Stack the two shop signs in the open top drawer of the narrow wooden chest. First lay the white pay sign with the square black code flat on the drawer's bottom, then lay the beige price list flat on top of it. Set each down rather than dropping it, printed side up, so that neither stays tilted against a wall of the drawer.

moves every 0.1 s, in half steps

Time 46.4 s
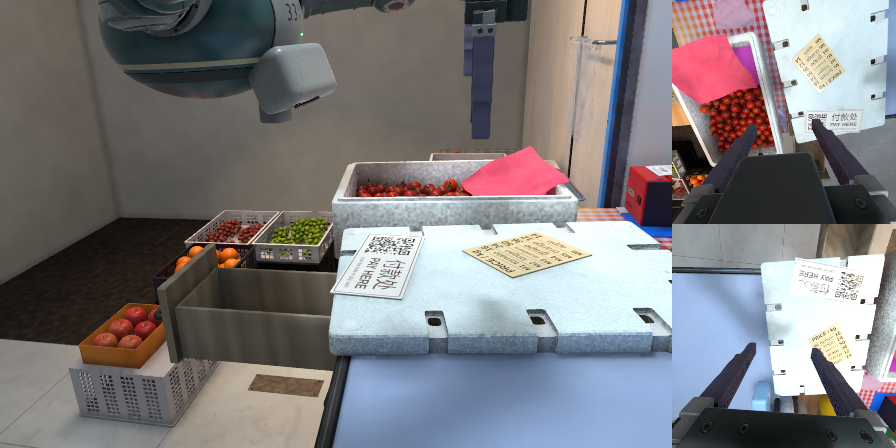C519 R537527399500600500522500598080e489479374 L552518474500600500478500402080e526482518

hold
R500500500500528500500 L494514492500506500500
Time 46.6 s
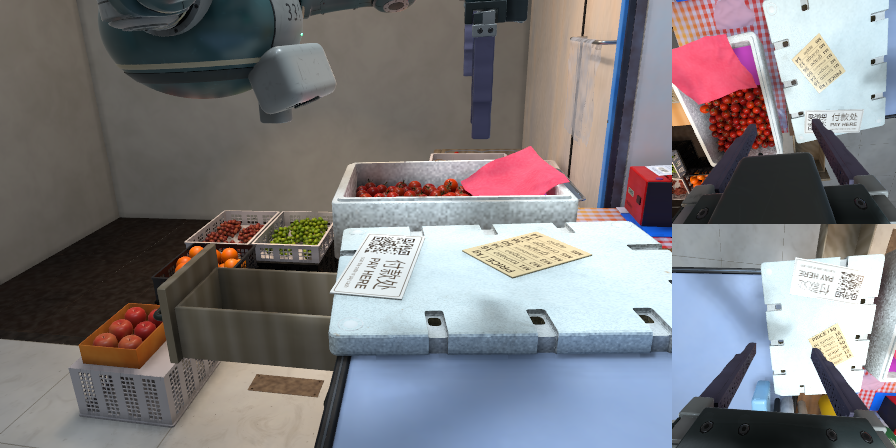C519 R537527399500600500524500597080e489479374 L552519474500600500478500402080e526481518

R500500500500572500500 L484538483497518499500e500508509
R500500500500602500500 L474558472497526499500e499504512
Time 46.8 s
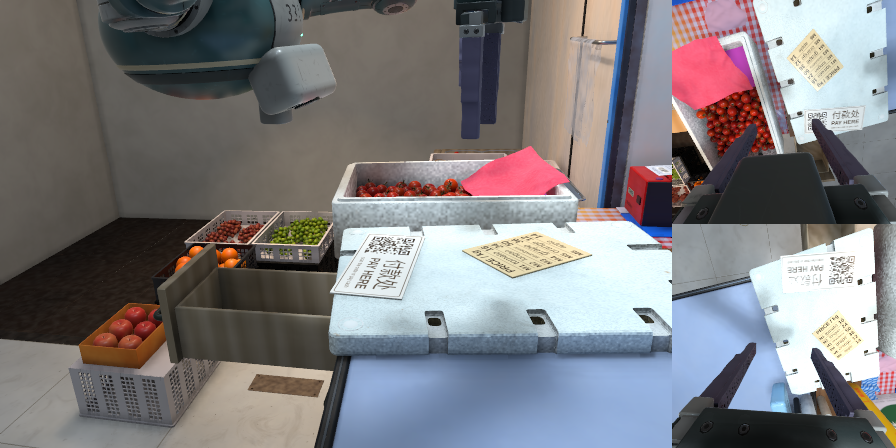C519 R537527399500600500552500585080e489480374 L550524472501600499470500404080e526483518

R500500500500612500500 L468570469497532499500e500504509
R500498500500614500500 L464576466497534499500e502516504
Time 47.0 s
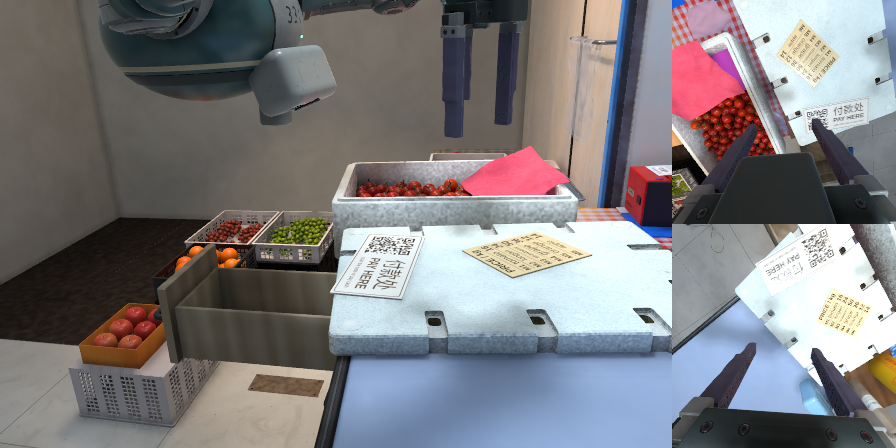C519 R537527399500600500582500557080e489480375 L546531468501600499459499409080e526483519

R500500500500614500500 L461578467496536500500
R500502500500612500500 L459576468498536501500
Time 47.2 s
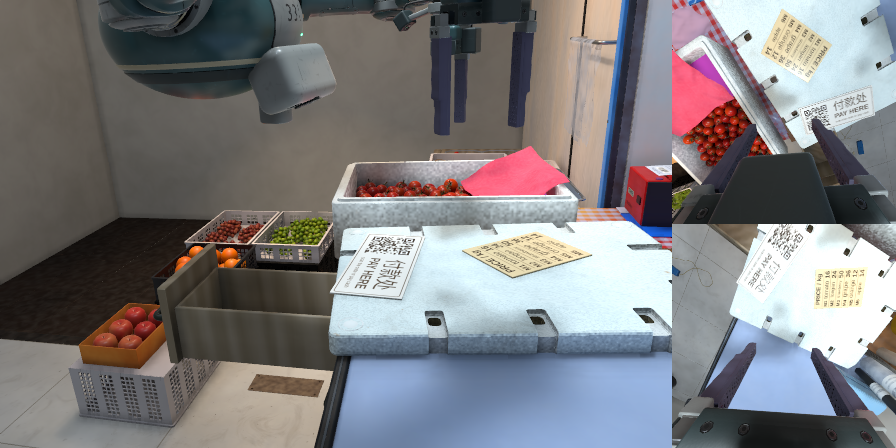C519 R537527399499600500598501520080e489479375 L542540465501600498448498415080e526486519

R500500500500612500500 L458574467497536499500
R500500500500612500500 L456574467497534499500
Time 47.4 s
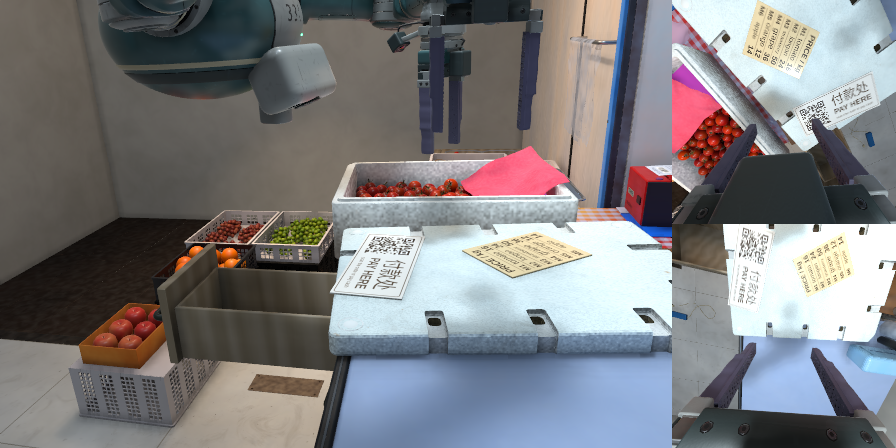C519 R537527399499600500598501479080e489479375 L538548461501600497437498422080e526490517

R500500500500614500500 L455574470497534499500
R500500500499614498500 L453572471497536499500
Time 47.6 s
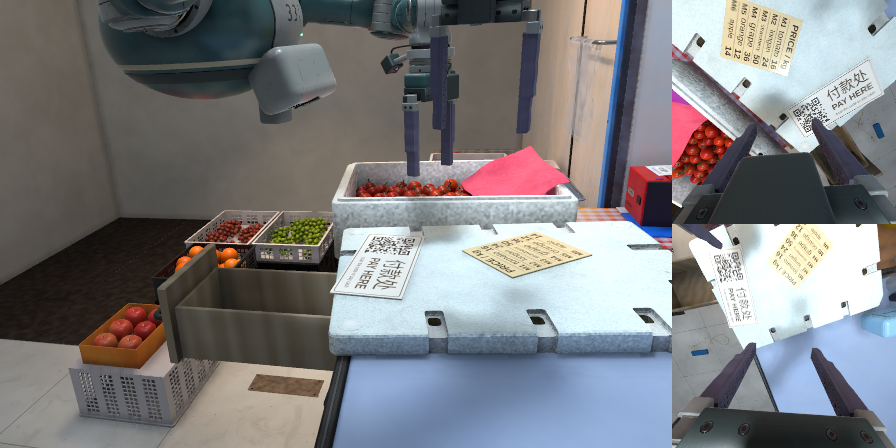C519 R537527399499600500581501442080e489479375 L533555458501600497428498431080e526495516

R500500500499614498500 L452572472497536499500
R500500500500612500500 L450570473499536498500
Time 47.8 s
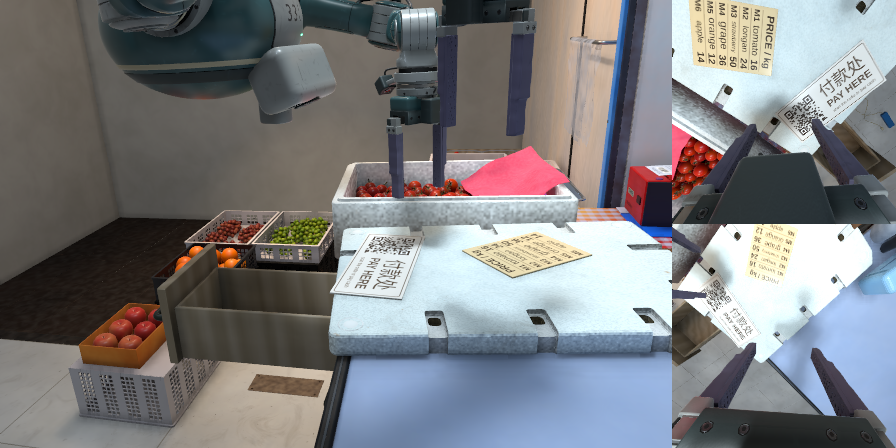C519 R537527399500600500551500414080e489479374 L528563455501600496419498441080e525499513

R500500500502612499500 L448570473498536496500
R500500500500612500500 L452566476498532496500
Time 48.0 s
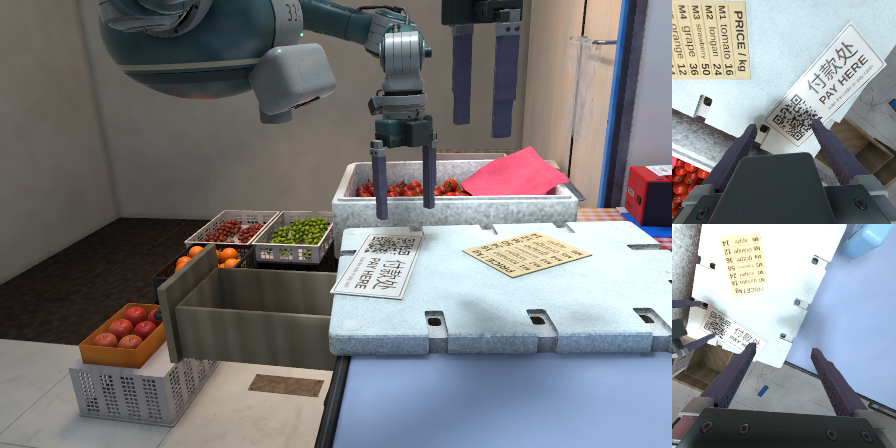C519 R537527399500600500513500401080e489479374 L522570452501600495412499452080e524503511

R500500500500612500500 L458558480499528498500
R500500500500612500500 L471538485499520498500
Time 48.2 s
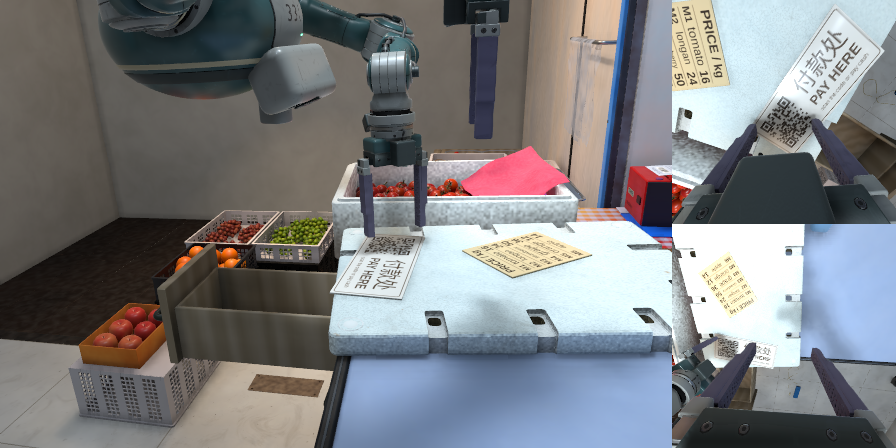C519 R537527399500600500473500404080e489479375 L518576450502600495408500461080e522507508

R500500500500614500500 L486516493
R500500500500614500500
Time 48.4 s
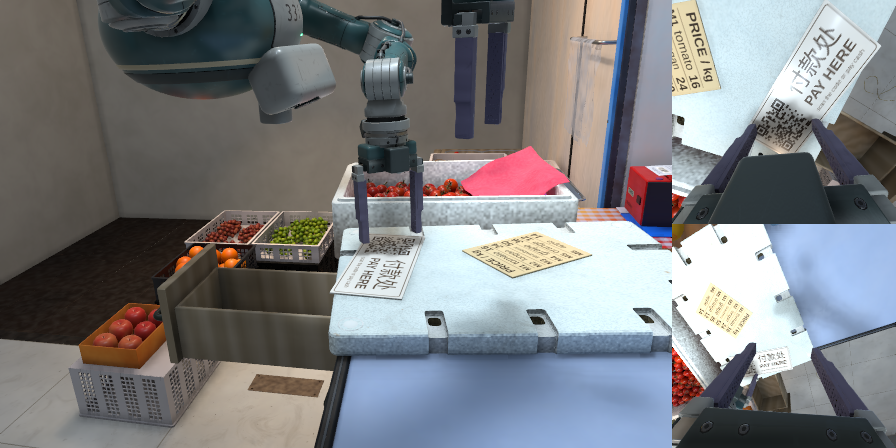C519 R537527399500600500437500423080e489479374 L517577450502600495407500463080e522508507

R500500500500612500500 L501500502500500500500
R500500500500612500500
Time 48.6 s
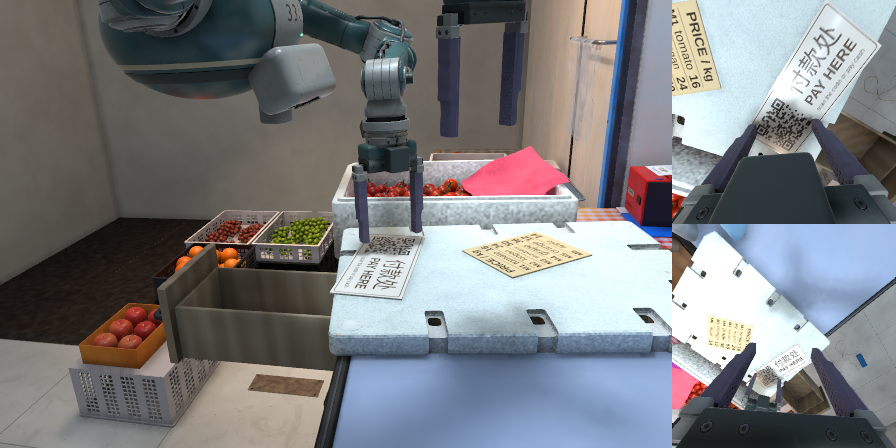C519 R537527399500600500411500454080e489479374 L517577450502600495407500463080e522508507

R500500500500612500500
R500500500500584500500
